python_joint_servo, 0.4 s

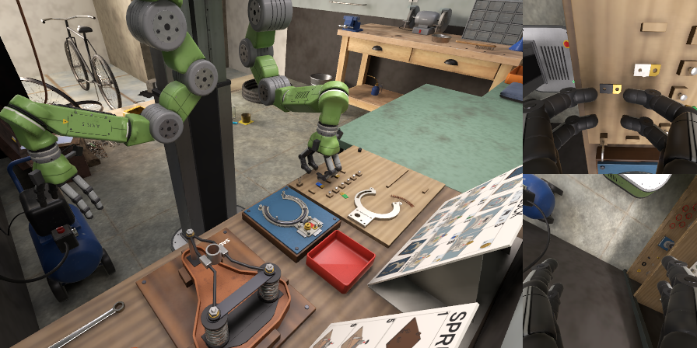R joints 92 -32 68 81 110 159 -12, 69 -525 845, 0 0 -100, 87 50 0, 126, tips 18 -74 147, 18 74 147, -18 74 147, -18 -74 147. L joints -13 -33 72 70 131 140 -40, 414 97 821, -1 -9 -100, 100 -2 -1, 28, tips 18 22 130, 18 -22 131, -18 -22 130, -18 21 130. Torso joints 663. Base. Camera 838 -564 1365, -59 57 -58, 69 72 1
right.servo_j([1.605, -0.561, 1.187, 1.409, 1.924, 2.775, -0.205])
right.gripper.move(0.126)
right.move_thumb(0.018, -0.074, 0.147)
right.move_index(0.018, 0.074, 0.147)
right.move_middle(-0.018, 0.074, 0.147)
right.move_ring(-0.018, -0.074, 0.147)
left.servo_j([-0.229, -0.567, 1.264, 1.221, 2.288, 2.448, -0.704])
left.gripper.move(0.028)
left.move_thumb(0.018, 0.022, 0.130)
left.move_index(0.018, -0.022, 0.131)
left.move_middle(-0.018, -0.022, 0.130)
left.move_ring(-0.018, 0.021, 0.130)
torso.move(0.663)
base.move(0.000, 0.000, 0.000)

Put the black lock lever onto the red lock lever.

left.servo_j([-0.228, -0.558, 1.228, 1.231, 2.312, 2.415, -0.682])
